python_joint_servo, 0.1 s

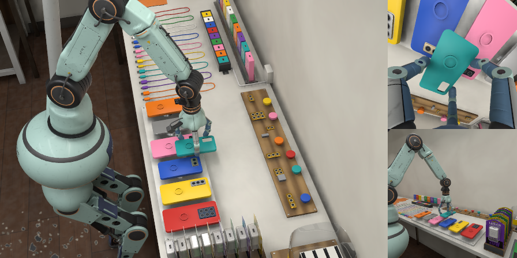R joints 22 16 123 6 32 -116, 347 -152 87, 0 -1 -100, 2 100 -1, 83, tips 0 -56 146, 40 23 146, -40 23 146. Torso joints 243. Base. Camera 210 -1424 1458, 8 69 -72, 98 -17 -6
arm.servo_j([0.388, 0.281, 2.146, 0.099, 0.562, -2.018])
arm.gripper.move(0.083)
arm.move_thumb(0.000, -0.056, 0.146)
arm.move_index(0.040, 0.023, 0.146)
arm.move_middle(-0.040, 0.023, 0.146)
torso.move(0.243)
base.move(0.000, 0.000, 0.000)

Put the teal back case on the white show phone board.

arm.servo_j([0.287, 0.212, 2.261, 0.091, 0.522, -1.923])
arm.gripper.move(0.068)
arm.move_thumb(0.000, -0.045, 0.147)
arm.move_index(0.036, 0.016, 0.145)
arm.move_middle(-0.038, 0.018, 0.146)
